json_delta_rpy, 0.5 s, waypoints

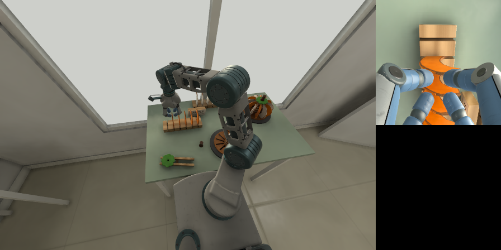R 540 149 163, 10 0 -100, 70 -71 7, 25, tips 0 -22 158, 22 0 157, 0 22 157, -22 0 157. Base. Camera 13 151 724, 59 -11 -80, -18 -98 0

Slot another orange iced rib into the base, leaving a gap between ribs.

{"arm": {"position": {"x": 0.9, "y": 2.4, "z": -27.7}, "rotation": {"roll": 0.4, "pitch": -0.7, "yaw": -1.0}, "thumb": {"thumb_x": 0.0, "thumb_y": 0.5, "thumb_z": 0.2}, "index": {"index_x": 0.3, "index_y": 0.0, "index_z": 0.1}, "middle": {"middle_x": 0.0, "middle_y": 0.4, "middle_z": 0.1}, "ring": {"ring_x": 0.0, "ring_y": 0.0, "ring_z": 0.2}}}
